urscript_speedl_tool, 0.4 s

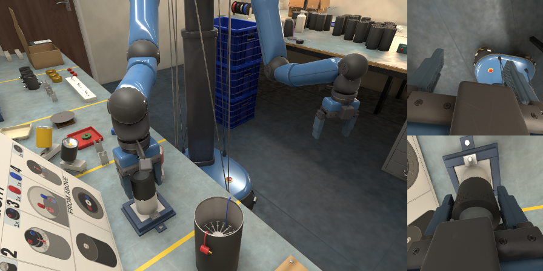R -154 459 460, 0 100 0, 80 0 60, 67. L 421 467 708, 0 100 0, -99 0 -13, 94. Base. Camera 560, 0 56 83, 100 1 0

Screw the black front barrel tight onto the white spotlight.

speedl(in_tool([0.000, 0.000, 0.001, 0.01, 0.01, -1.90]), a=5) # right
rq_move(73) # right
speedl(in_tool([0.000, 0.000, 0.000, 0.00, 0.00, 0.00]), a=5) # left
rq_move(0) # left
set_base([0.000, 0.000, 0.000])
